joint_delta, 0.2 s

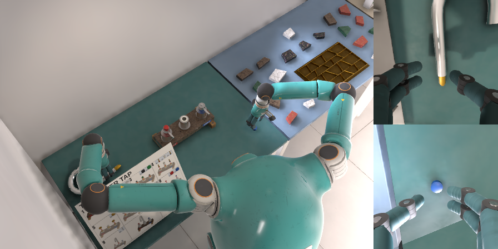R joints 85 59 -79 110 -96 78 132, 436 -169 57, 0 0 -100, -46 89 0, 32, tips 0 -25 145, 12 24 147, -12 24 147. L joints 105 110 -117 101 -77 63 27, 353 547 100, 1 -1 -100, 93 36 0, 38, tips 0 28 145, 12 -27 147, -12 -27 147. Torso joints 465. Base. Camera -382 400 1545, 51 -14 -85, -26 -97 1

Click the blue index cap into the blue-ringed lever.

R500500500499500500499501t500500500i500500500m500500500 L456499481442533453488500t500500500i500500500m500500500 B500500500
